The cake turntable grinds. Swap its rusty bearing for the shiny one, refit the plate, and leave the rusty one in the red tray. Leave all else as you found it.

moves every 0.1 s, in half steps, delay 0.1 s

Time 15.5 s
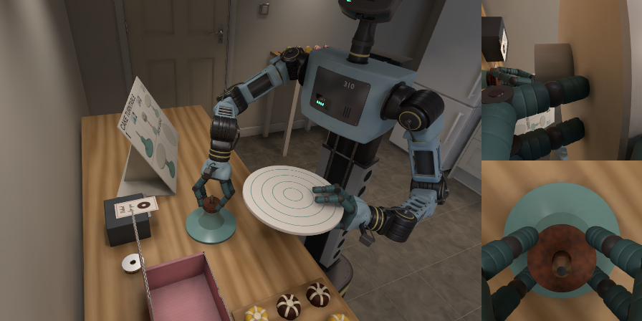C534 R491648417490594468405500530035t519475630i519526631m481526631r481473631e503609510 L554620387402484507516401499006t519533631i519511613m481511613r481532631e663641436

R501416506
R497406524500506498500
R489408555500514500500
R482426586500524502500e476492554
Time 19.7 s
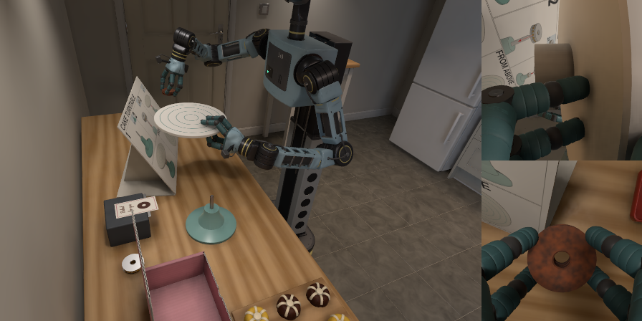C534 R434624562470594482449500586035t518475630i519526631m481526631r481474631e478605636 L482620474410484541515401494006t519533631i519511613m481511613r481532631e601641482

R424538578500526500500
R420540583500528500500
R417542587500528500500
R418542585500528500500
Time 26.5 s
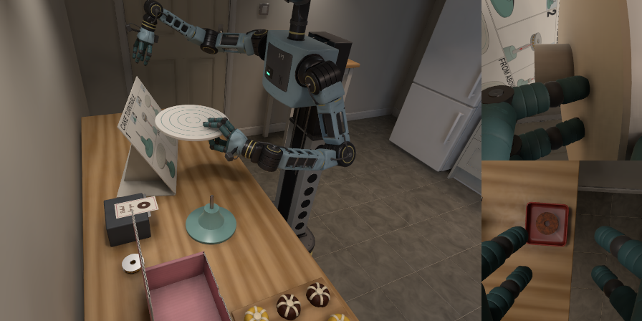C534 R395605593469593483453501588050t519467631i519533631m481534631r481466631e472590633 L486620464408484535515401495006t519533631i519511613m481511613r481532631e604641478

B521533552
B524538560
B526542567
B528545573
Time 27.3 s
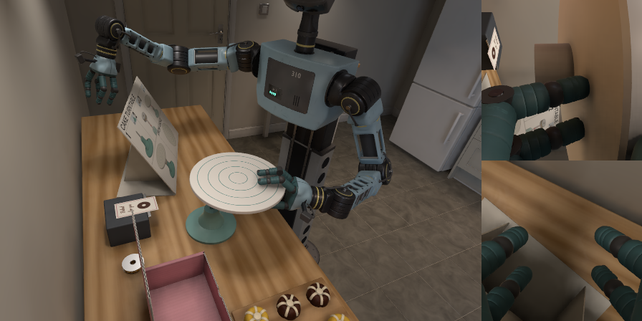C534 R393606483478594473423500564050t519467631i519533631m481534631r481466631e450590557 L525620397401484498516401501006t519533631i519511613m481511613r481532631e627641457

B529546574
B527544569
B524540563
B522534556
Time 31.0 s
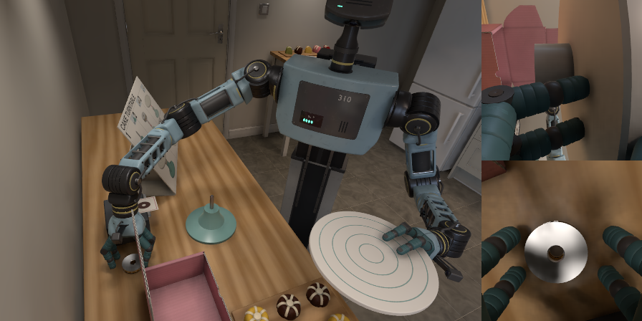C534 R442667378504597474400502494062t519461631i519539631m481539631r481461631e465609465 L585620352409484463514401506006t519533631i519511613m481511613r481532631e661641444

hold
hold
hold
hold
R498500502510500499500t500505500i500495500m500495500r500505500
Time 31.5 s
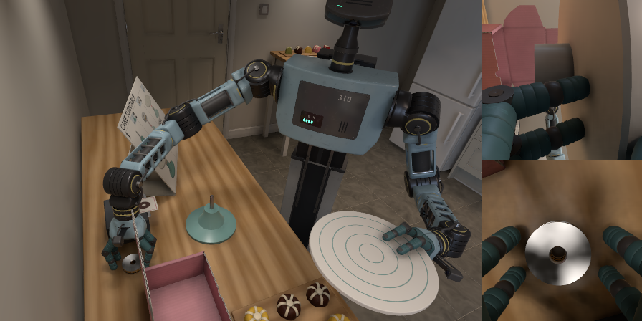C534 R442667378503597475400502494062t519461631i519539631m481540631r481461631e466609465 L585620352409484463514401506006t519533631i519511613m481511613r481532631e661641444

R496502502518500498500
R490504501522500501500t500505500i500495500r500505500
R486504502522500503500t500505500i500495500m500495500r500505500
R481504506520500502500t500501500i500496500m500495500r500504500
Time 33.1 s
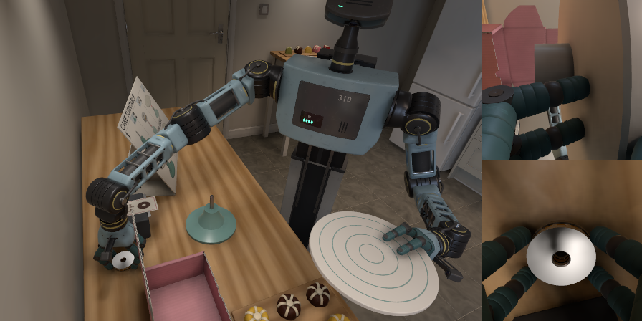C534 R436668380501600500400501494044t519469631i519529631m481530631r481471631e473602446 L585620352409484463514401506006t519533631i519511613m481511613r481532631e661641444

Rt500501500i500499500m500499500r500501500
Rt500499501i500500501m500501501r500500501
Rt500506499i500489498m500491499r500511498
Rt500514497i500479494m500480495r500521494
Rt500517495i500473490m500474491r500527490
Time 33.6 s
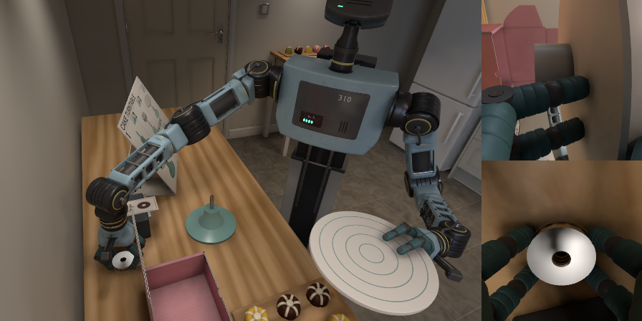C534 R436668380501600500400501494039t519472631i519527631m481526631r481473631e473602446 L585620352409484463514401506006t519533631i519511613m481511613r481532631e661641444

Rm500476491
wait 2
R502486504498500500500
R499472506494500499500
R497448510488500501500
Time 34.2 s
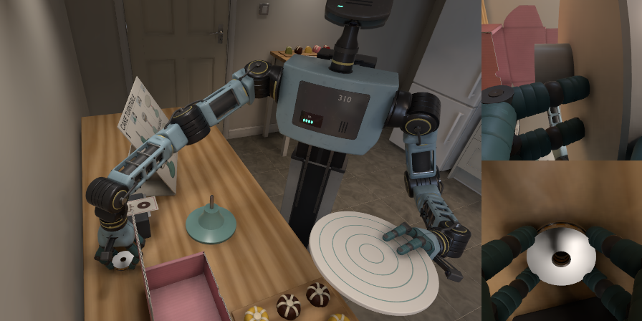C534 R436667380501600499400501494035t519474630i519526631m481524630r481475631e472602447 L585620352409484463514401506006t519533631i519511613m481511613r481532631e661641444

R494426513484502500500
R495402524478506501500
R500384532474510501500
R511374542472516501500
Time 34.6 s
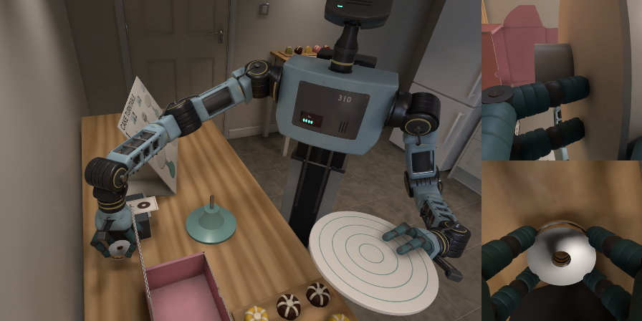C534 R435653382500599488400499497035t519474630i519526631m481524630r481475631e464601460 L585620352409484463514401506006t519533631i519511613m481511613r481532631e661641444

R527374547472520499500
R556390541476520499500
R587414530482518498500
R615440518490516499500
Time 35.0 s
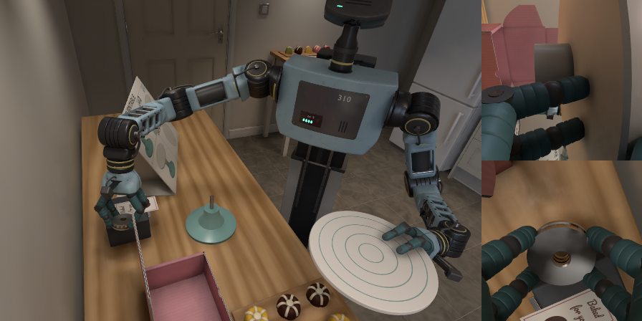C534 R440637388497597475400499506035t519474630i519526631m481524630r481475631e459599473 L585620352409484463514401506006t519533631i519511613m481511613r481532631e661641444

R630460509494514499500
R636470504498512498500e505514493
R639474502498510498500
R637476502498510498500
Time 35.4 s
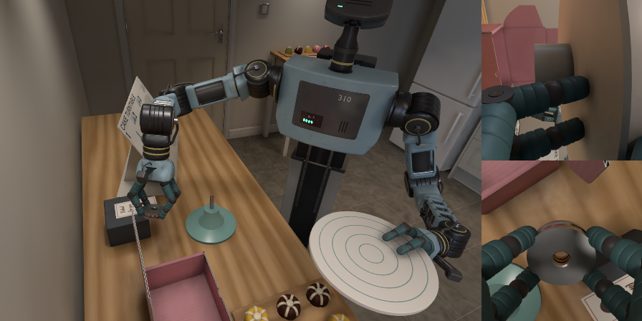C534 R460630389495596472401499514035t519474630i519526631m481524630r481475631e458599478 L585620352409484463514401506006t519533631i519511613m481511613r481532631e661641444

R635476502498510498500
R619478502
R598482502500506498500
R568488502
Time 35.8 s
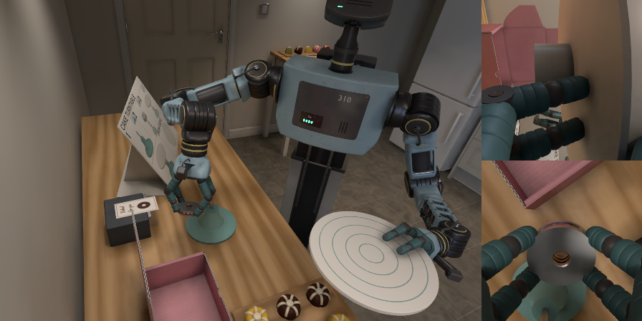C534 R481627389494596471402500519035t519474630i519526631m481524630r481475631e459602473 L585620352409484463514401506006t519533631i519511613m481511613r481532631e661641444

R538492502500504500500
hold
hold
hold
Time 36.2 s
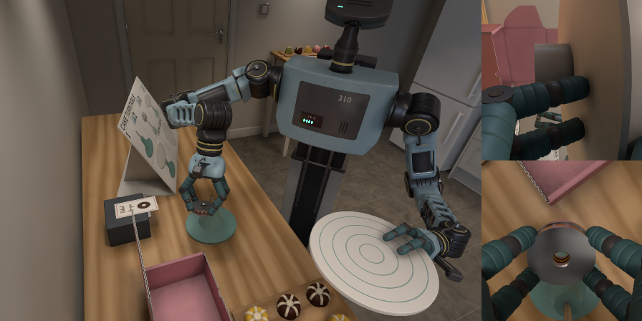C534 R487626389493596472402499521035t519474630i519526631m481524630r481475631e461602469 L585620352409484463514401506006t519533631i519511613m481511613r481532631e661641444

hold
B498499499
B489497492
B474493481
R501494512 B459489471
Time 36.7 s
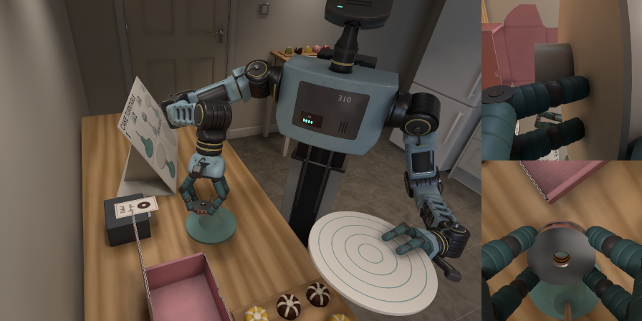C534 R486626392493596473403499523035t519474630i519526631m481524630r481475631e461602477 L583621354408484464515401505006t519533631i519511613m481511613r481532631e661641448

B451486466
B451486466
B457488470
B469492478
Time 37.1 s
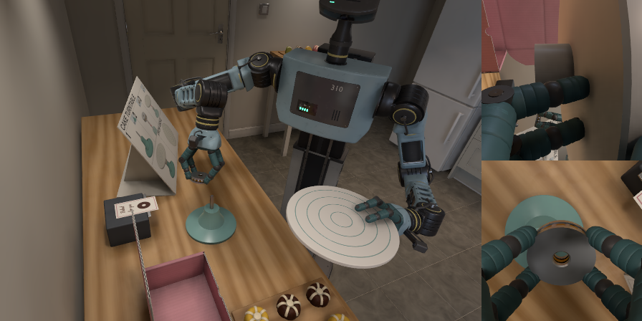C534 R482625427490595472405500532035t519474630i519526631m481524630r481475631e465602510 L575619379405484474515401505006t519533631i519511613m481511613r481532631e660641461

B486496489
hold
hold
hold
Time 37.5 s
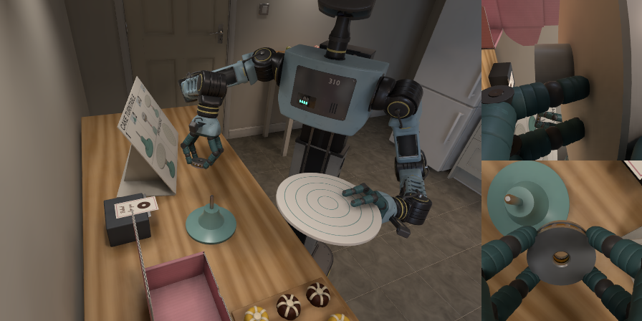C534 R481626434489596473406500535035t519474630i519526631m481524630r481475631e466603516 L573620383404484476515401504006t519533631i519511613m481511613r481532631e660641463

hold
hold
hold
hold
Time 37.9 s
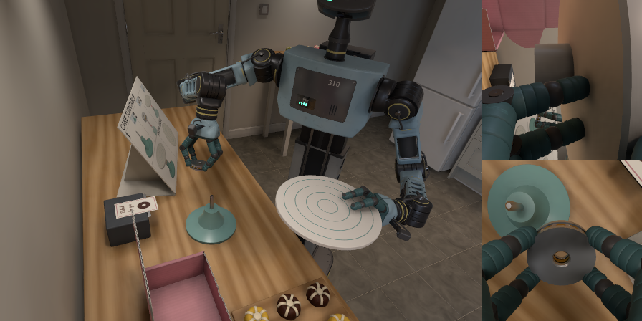C534 R481625434489596473406500535035t519474630i519526631m481524630r481475631e466602516 L573620383404484476515401504006t519533631i519511613m481511613r481532631e661641463

hold
hold
hold
hold
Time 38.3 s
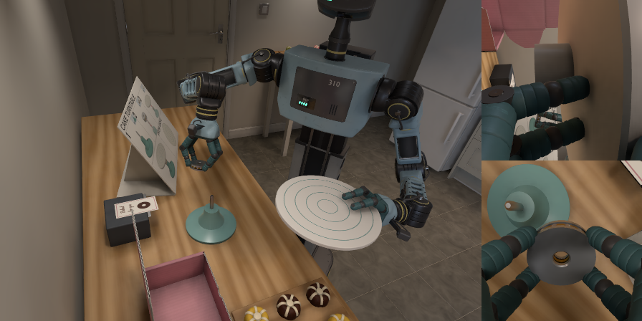C534 R481626433489596473406500535035t519474630i519526631m481524630r481475631e466602516 L572620383404484476515401504006t519533631i519511613m481511613r481532631e661641463

R523498497500504500500
R546502487502508498500e506498464
R571504476504512498500e508490447
R582506469504514496500e509480437
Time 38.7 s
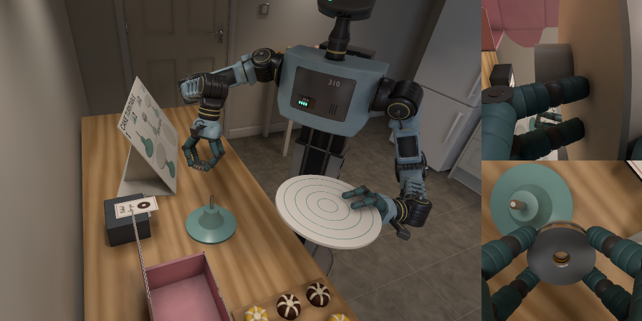C534 R485626432489596474407500538035t519474630i519526631m481524630r481475631e467602512 L572620383404484476515401504006t519533631i519511613m481511613r481532631e661641463

R567510462506512497500t499515496i501474491m501476491r501526490e514482435
R539514460507510495500
R515512472506506497500
hold
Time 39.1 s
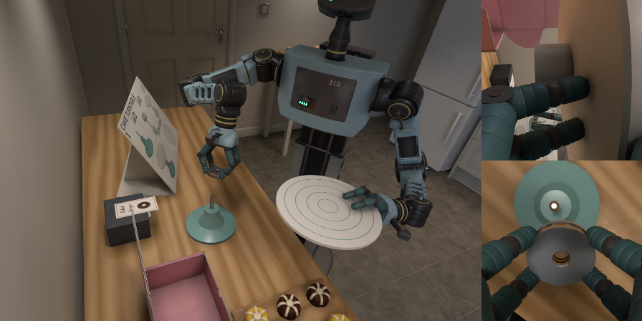C534 R494628427489597478410500543035t519474630i519526631m481524630r481475631e469600504 L573620383404484476515401504006t519533631i519511613m481511613r481532631e661641463

R502502496
R502498502
hold
hold
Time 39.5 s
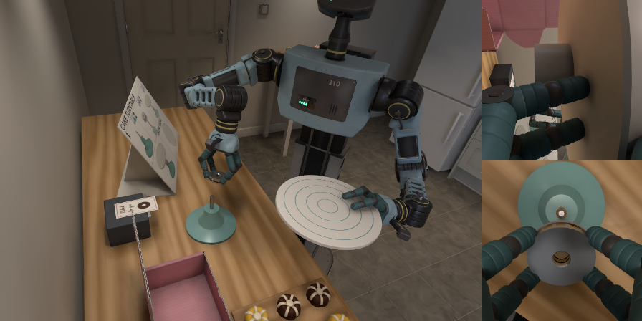C534 R495629424490597480410500545035t519474630i519526631m481524630r481475631e470600501 L573620383404484476515401504006t519533631i519511613m481511613r481532631e661641463

hold
hold
R498498504
hold
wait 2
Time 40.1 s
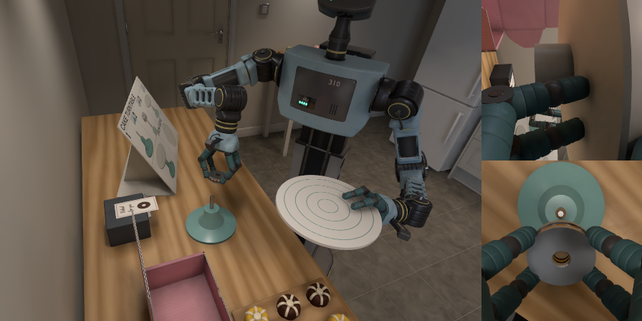C534 R494629424490597480410500544035t519474630i519526631m481524630r481475631e470600501 L573620383404484476515401504006t519533631i519511613m481511613r481532631e660641463

R497506494507500495500
R492514483515500492500e509490471
R485522470524500487500e513478455
R482524464528500485500i501474491m501476491r501526490
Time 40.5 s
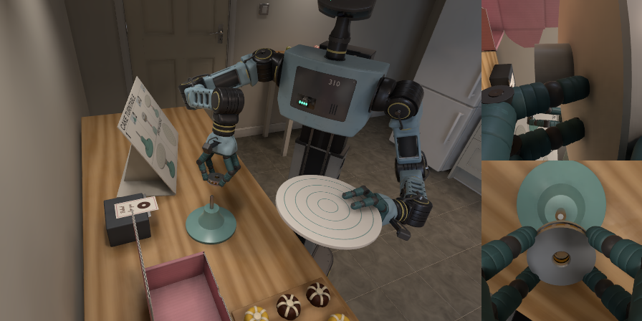C534 R494631423493599485410500544035t519474630i519526631m481524630r481475631e470600500 L573620383404484476515401504006t519533631i519511613m481511613r481532631e660641463

R486532468526500487500i501474491m501476491r501526490
R489538477519500490500i501474491m501476491r501526490
R495540489i501474491m501476491r501526490
R498540498i501474491m501476491r501526490
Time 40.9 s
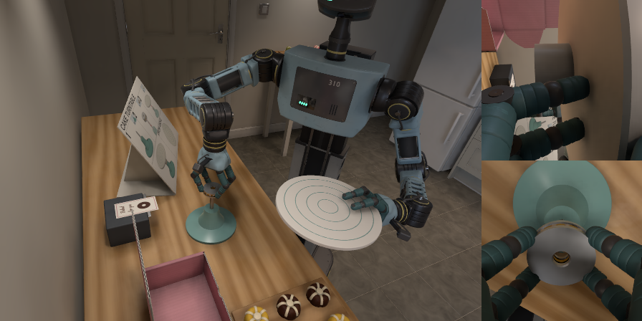C534 R491638417500600500410500545035t519474630i519526631m481524630r481475631e474598491 L573620383404484476515401504006t519533631i519511613m481511613r481532631e661641463

R500538502i501474491m501476491r501526490
R500538504i501474491m501476490r501526490
R500538502
R502538502
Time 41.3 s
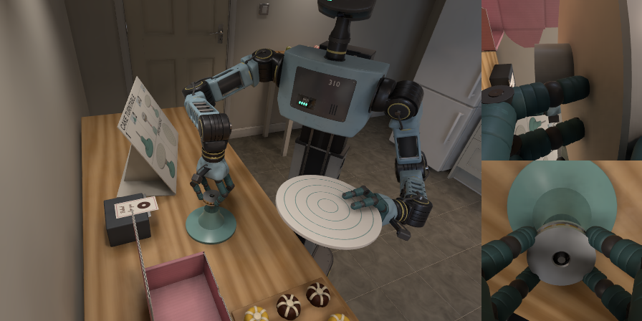C534 R491643417500600500410500545035t519474630i519526631m481524630r481475631e475600491 L573620383404484476515401504006t519533631i519511613m481511613r481532631e661641463

R502538502
R502536504
R500526504t499514496i501474490m501476490r501526490
Ri501474491m501476491r501526490
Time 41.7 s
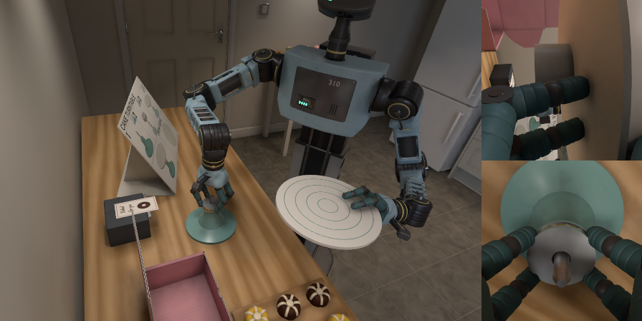C534 R491650417500600500410500545035t519474630i519526631m481524630r481475631e475603492 L573620383404484476515401504006t519533631i519511613m481511613r481532631e661641463

Ri501474491m501476491r501526490
Ri501474491m501476491r501526490
Ri501474491m501476491r501526490
Ri501474491m501476491r501526490
R502500502t500507498i501487496m501487496r501514496
Rt500501500i500501500m500501500r500501500
Rt500498500i500502500m500502500r500498500
Rt500496500i500504500m500504500r500496500
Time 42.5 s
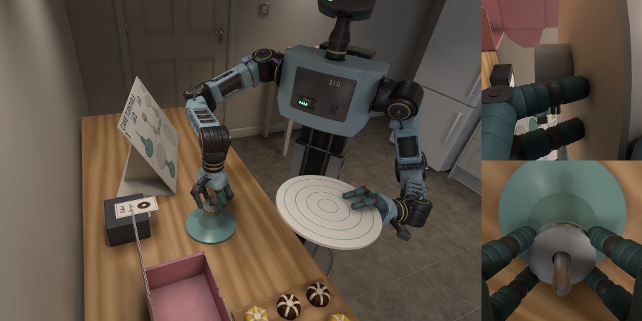C534 R491651417500600500410500545038t519473630i519528631m481526630r481474631e475603492 L573620383404484476515401504006t519533631i519511613m481511613r481532631e661641463

Rt500491500i500508500m500509500r500490500
Rt500490500i500509500m500511500r500490500
Rt500495500i500506500m500507500r500493500
Rr500497500
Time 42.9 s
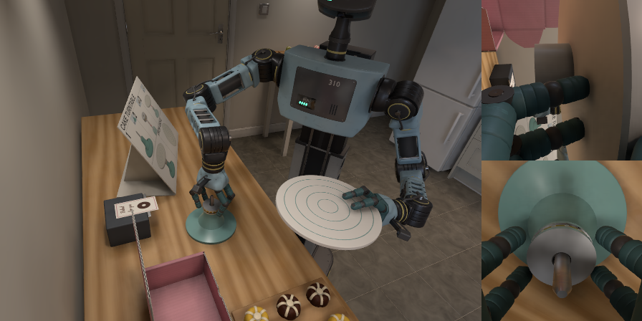C534 R491651417500600500410500545056t519463630i519536631m481535631r481464631e476603492 L573620383404484476515401504006t519533631i519511613m481511613r481532631e661641463

R500484504
R500462504496500502500
R500432502494500503500
R502404502491500505500
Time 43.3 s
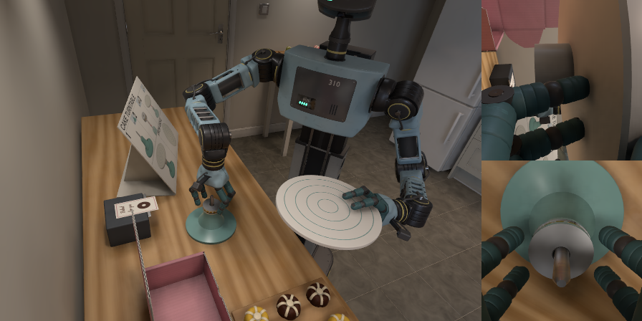C534 R491648417500600499410500544056t519464630i519536631m481536631r481464631e475602492 L573620383404484476515401504006t519533631i519511613m481511613r481532631e661641463

R502384502487500507500
R500372502483498508500
R496370502479496512500e479434510 L489498509
R494368503474496513500e480438512 L467500522500504502500
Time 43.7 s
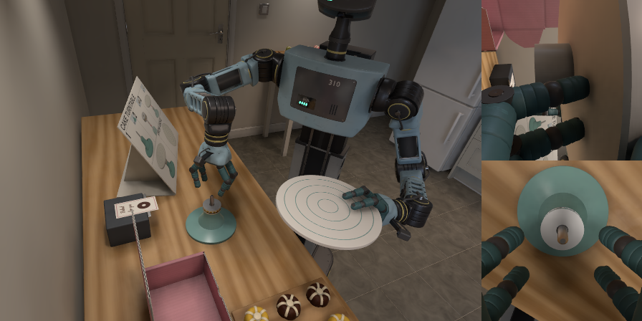C534 R491627417495599489410500544056t519464630i519536631m481536631r481464631e472593493 L572620383404484476515401504006t519533631i519511613m481511613r481532631e660641463

R494370503472496513500e480432518 L437504539500506502500
R492374503472496513500e484432516 L413506552500510500500
R492386501475494511500e488438513 L396508562500512500500
R494404501479496510500 L387510567500512500500
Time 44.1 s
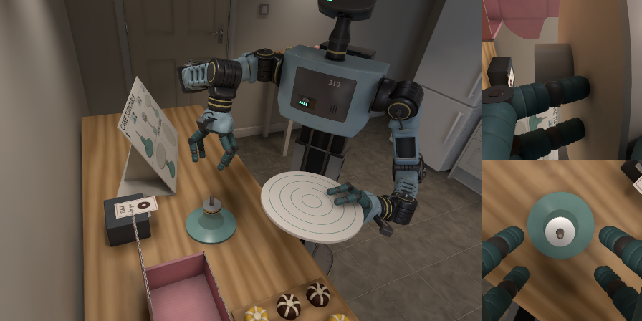C534 R490608416489596476409500542056t519464630i519536631m481536631r481464631e469585495 L562621389403484480515401503006t519533631i519511613m481511613r481532631e658642463

R498430502485496506500 L383510569500512500500
R500460504491498505500 L381512571500512500500
L381510571500514500500
L381510571500514500500
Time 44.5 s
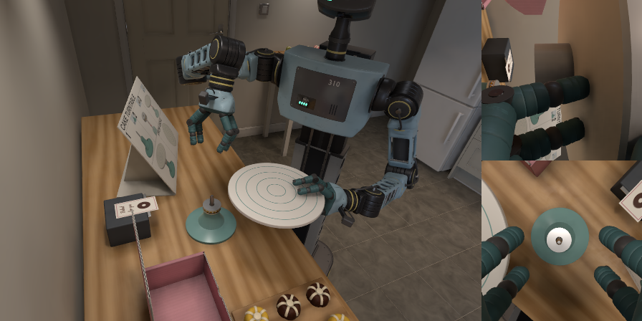C534 R489597416486593467408500540056t519464630i519536631m481536631r481464631e468579497 L540624401402485487515401501006t519533631i519511613m481511613r481532631e650645459

R502498502 L383510571500514500500e430514482
L383510573500514500500e423512487
L383518567500512500500e419510490
L389528557500510500500e414508494
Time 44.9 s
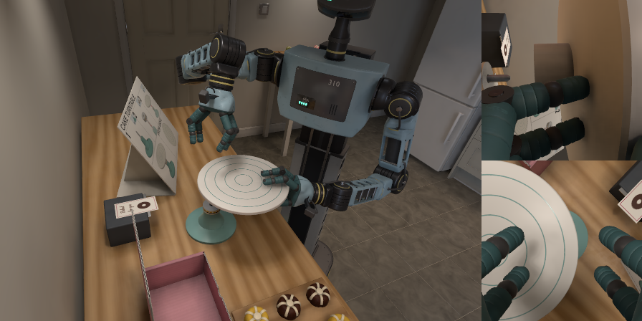C534 R489597416485593467408500540056t519464630i519536631m481536631r481464631e468578497 L523626410401486493514401500006t519533631i519511613m481511613r481532631e642647457

L403538541500508500500e420504499
L422540527e431502504
L448534514e449500504
L473520507e470500502
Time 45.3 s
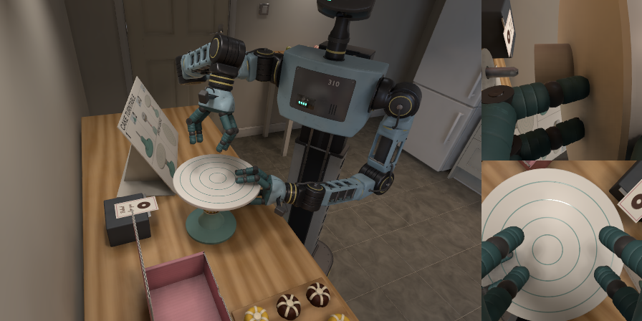C534 R488597416485593467408500540056t519464630i519536631m481536631r481464631e468579497 L507633417401487498513401500006t519533631i519511613m481511613r481532631e629648456

Le486500502
hold
hold
hold
hold
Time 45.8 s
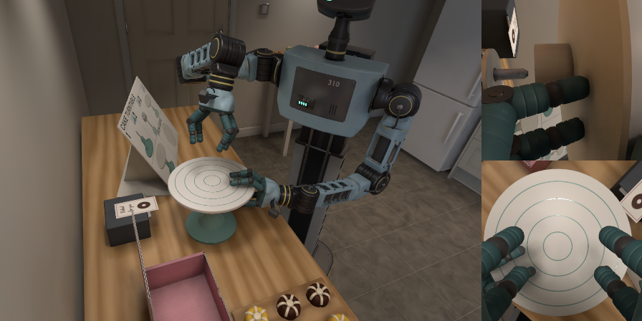C534 R489597416485593467408500540056t519464630i519536631m481536631r481464631e468579497 L505635417401487498513401500006t519533631i519511613m481511613r481532631e626648457

hold
R504498500 L504494500
R506498501 L504494498
hold
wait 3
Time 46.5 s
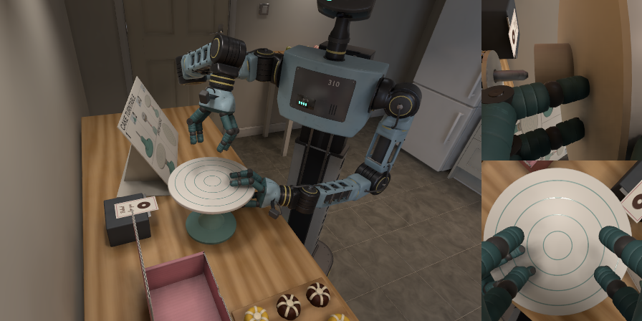C534 R489597416485593467408500540056t519464630i519536631m481536631r481464631e468579497 L505635417401487498513401500006t519533631i519511613m481511613r481532631e626648456

L505508505
L505522505
L505536505
L504540504
L504542504
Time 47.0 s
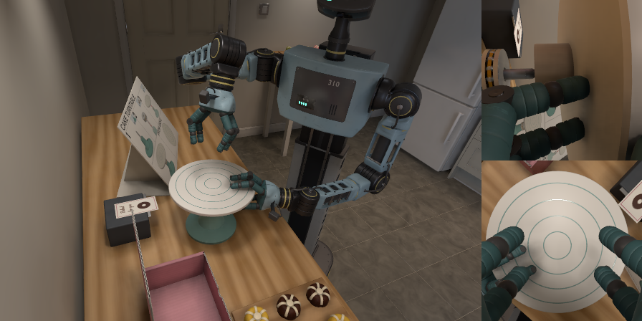C534 R489597416485593467408500540056t519464630i519536631m481536631r481464631e468579497 L505638417401487498513401500006t519533631i519511613m481511613r481532631e626648458

L504538502
L504526502
hold
hold
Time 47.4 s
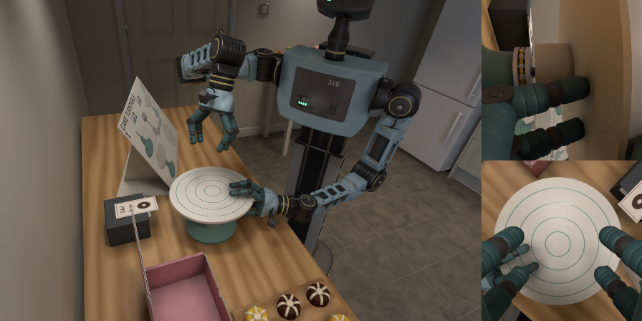C534 R489597416485593467408500540056t519464630i519536631m481536631r481464631e468579497 L505645417401487498513401500006t519533631i519511613m481511613r481532631e624648461

hold
hold
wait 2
L504498500500500500500i500504497m500504497r500501500
Lt500500499i500501500m500499500r500499500
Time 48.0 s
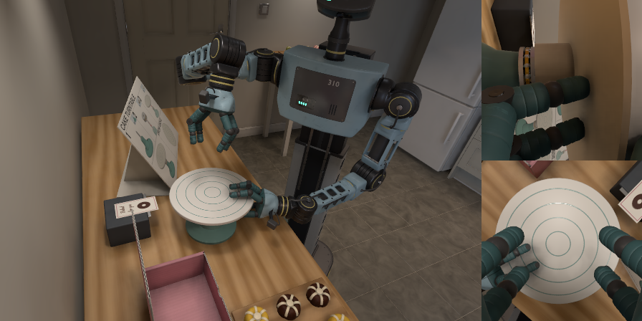C534 R489597416485593467408500540056t519464630i519536631m481536631r481464631e468579497 L505646417401487498513401500006t519533631i519511613m481511613r481532631e624648461

Lt500502500i500498501m500498501r500502500
Lt500505500i500496501m500497501r500504500
Lt500511501i500479509m500479509r500511500
Lt500513500i500454514m500454514r500516499
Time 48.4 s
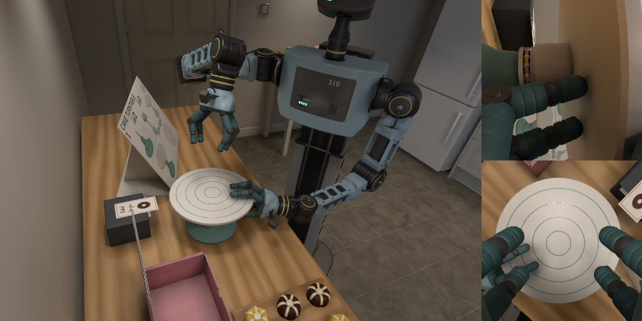C534 R489597416485593467408500540056t519464630i519536631m481536631r481464631e468579497 L506645417401487498513401500010t519535631i519509615m481509615r481534631e624648461

Lt500507500i500458514m500457514r500510500
Lt500499500i500470508r500501500
Lt500495500i500485503m500485503r500496500
Li500492501m500493501r500495500
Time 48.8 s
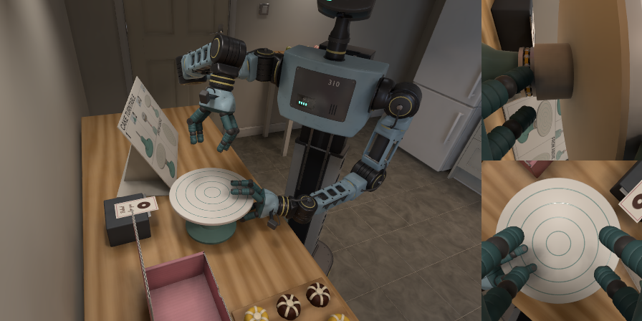C534 R489597416485593467408500540056t519464630i519536631m481536631r481464631e468579497 L506646417401487498513401500061t519545631i519468630m481467630r481546631e624648461

L510496501m500496500r500497500
L526492503
L552488502500500498500i500498500m500498500
L580484503501500492500e574500503
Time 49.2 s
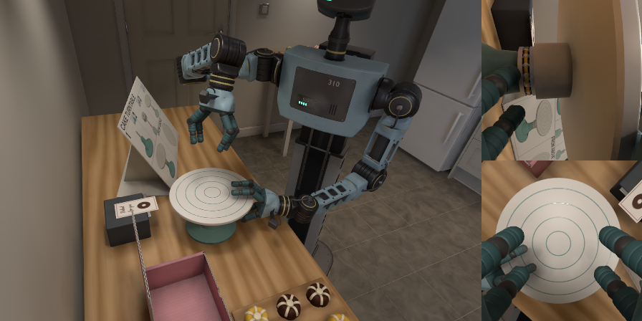C534 R489597416485593467408500540056t519464630i519536631m481536631r481464631e468579497 L508645417401487497513401499065t519541631i519460631m481460631r481541631e628648461

L602482504500500486500
L616482506498502482500
L616468506499502478500
L606448506499502474500e614466473
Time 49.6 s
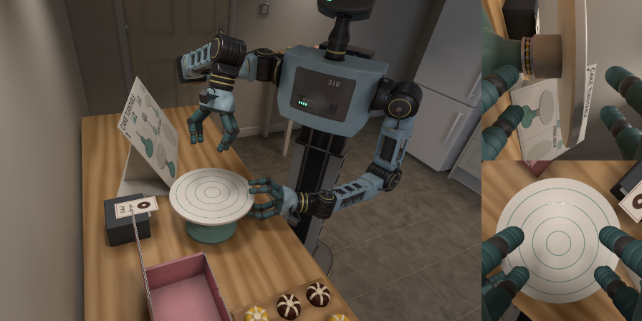C534 R489597416486593467408500540056t519464630i519536631m481536631r481464631e468579497 L521643418400494497506400499066t519541631i519459631m481459631r481541631e641648461

L586434506501502474500
L562430505501500476500
L540444503500500482500
L520464500
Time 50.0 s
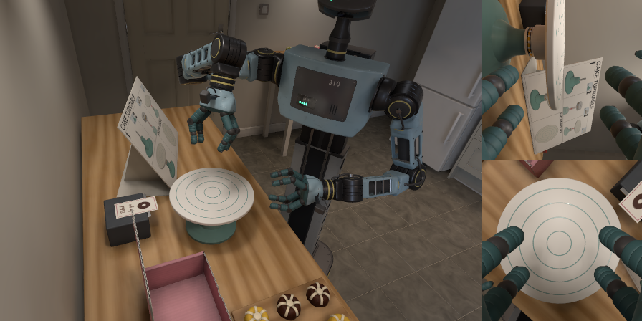C534 R489597416485593467408500540056t519464630i519536631m481536631r481464631e468579497 L537635418400509498491400499066t519541631i519459631m481459631r481541631e657643457

hold
L504494500500500498500
L502498502
hold
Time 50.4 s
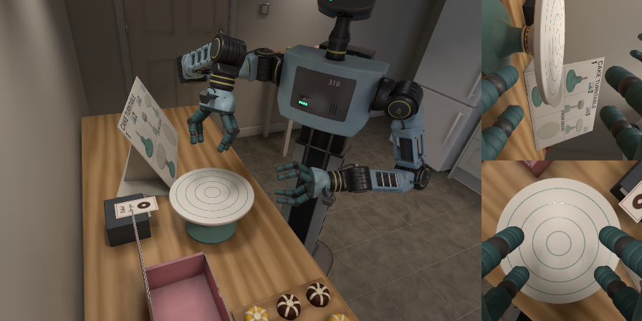C534 R489597416485593467408500540056t519464630i519536631m481536631r481464631e468579497 L539631418401514498486401499066t519541631i519459631m481459631r481541631e658642456

hold
hold
hold
hold
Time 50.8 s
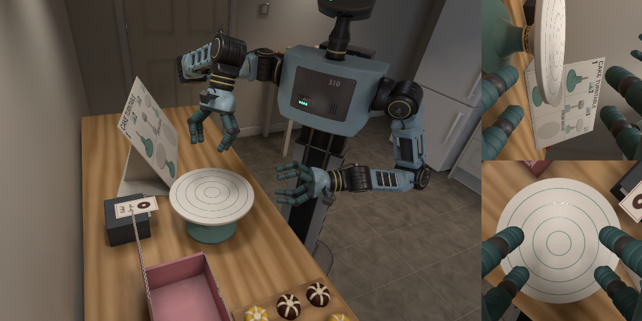C534 R489597416485593467408500540056t519464630i519536631m481536631r481464631e468578497 L539631418401514498486401499066t519541631i519459631m481459631r481541631e658642456

hold
hold
hold
hold
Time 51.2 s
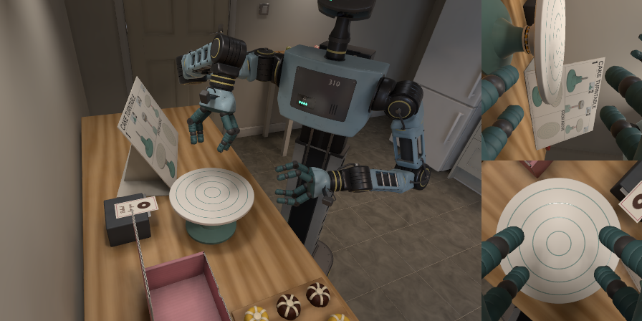C534 R489597416485593467408500540056t519464630i519536631m481536631r481464631e468578497 L539631418401514498486401499066t519541631i519459631m481459631r481541631e658642456

done
